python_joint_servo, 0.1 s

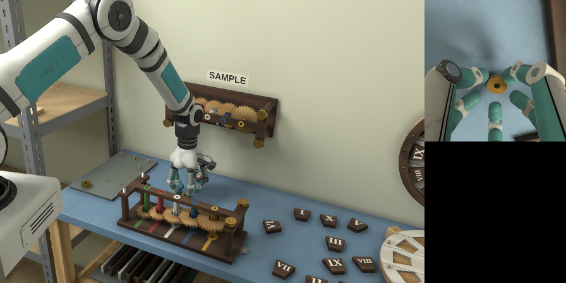R joints 28 53 88 -3 38 -118, 580 -282 40, -1 -3 -100, -5 100 -3, 37, tips 0 -27 146, 25 -8 146, 16 22 146, -15 21 146, -25 -8 146. Torso joints 778. Base. Camera -422 -462 688, 90 10 -43, 14 -99 6
arm.servo_j([0.484, 0.931, 1.536, -0.053, 0.670, -2.067])
arm.gripper.move(0.037)
arm.move_thumb(0.000, -0.027, 0.146)
arm.move_index(0.025, -0.008, 0.146)
arm.move_middle(0.016, 0.022, 0.146)
arm.move_ring(-0.015, 0.021, 0.146)
arm.move_little(-0.025, -0.008, 0.146)
torso.move(0.778)
base.move(0.000, 0.000, 0.000)

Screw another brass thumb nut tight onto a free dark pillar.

arm.servo_j([0.497, 0.937, 1.529, 0.002, 0.678, -2.132])
arm.gripper.move(0.038)
arm.move_index(0.026, -0.008, 0.147)
arm.move_middle(0.016, 0.022, 0.147)
arm.move_ring(-0.016, 0.022, 0.147)
arm.move_little(-0.026, -0.009, 0.147)
